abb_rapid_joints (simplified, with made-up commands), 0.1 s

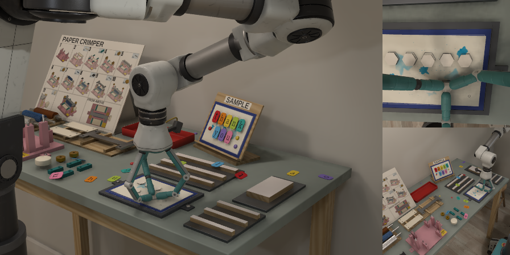R joints 84 39 -117 115 -111 62 29, 359 -98 -12, 3 4 -100, -60 -80 -5, 10, tips 0 -10 166, 11 6 167, -11 6 167. Torso joints 454. Base. Camera -518 -753 510, 81 51 -29, 53 -85 0
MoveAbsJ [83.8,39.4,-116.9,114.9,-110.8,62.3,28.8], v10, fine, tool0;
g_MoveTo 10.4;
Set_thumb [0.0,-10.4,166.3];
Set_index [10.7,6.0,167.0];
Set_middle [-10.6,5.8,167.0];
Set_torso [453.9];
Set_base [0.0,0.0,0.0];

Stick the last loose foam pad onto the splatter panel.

MoveAbsJ [83.7,39.4,-117.0,114.8,-111.0,62.2,28.9], v10, fine, tool0;
g_MoveTo 0.0;
Set_thumb [0.0,-6.8,164.3];
Set_index [6.7,3.0,165.0];
Set_middle [-6.1,2.8,164.5];
Set_base [-0.1,0.1,0.0];
